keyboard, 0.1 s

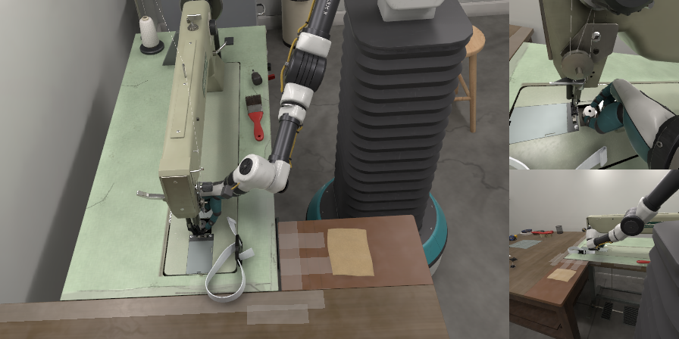R -210 1066 860, -29 91 -31, -86 -11 49, 11, tips 17 27 125, 15 63 126, 7 44 67, -10 42 60, -21 40 54. Camera 1081, -5 71 70, 100 7 0

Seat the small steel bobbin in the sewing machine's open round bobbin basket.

> f2 x11
